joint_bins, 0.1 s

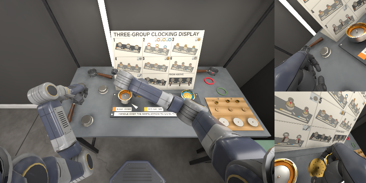R joints -3 54 -64 75 10 -110 98, 521 -12 104, 0 -1 -100, 73 -69 0, 30, tips 15 15 125, 15 75 125, 6 45 63, -10 42 56, -22 41 51. L joints 17 16 9 111 19 -95 -30, 457 293 121, 1 0 -100, -98 19 -1, 4, tips 18 -33 106, 18 -61 108, 7 -43 74, -10 -40 66, -21 -39 60. Torso joints 665. Base. Head 0 53. Camera 108 1 660, 60 0 -80, 0 -100 0

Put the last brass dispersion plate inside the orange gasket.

115 133 132 114 130 133 130 39 128 128 128 128 128 128 128 128 128 128 128 128 128 128 128 128 128 128 128 128 128 128 12 128 128 128 128 128 128 128 128 128 128 128 128 128 128 128 128 128 128 128 128 128
